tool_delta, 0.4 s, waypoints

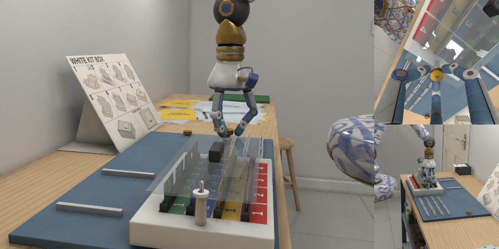R 92 178 770, 1 100 -1, -99 1 14, 27, tips 0 -22 145, 19 9 145, -19 10 145. Base. Camera 298, 0 21 98, 100 -2 0

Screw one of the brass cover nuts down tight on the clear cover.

R501501499500500393497t500500500i500501500m506501498 B500500500
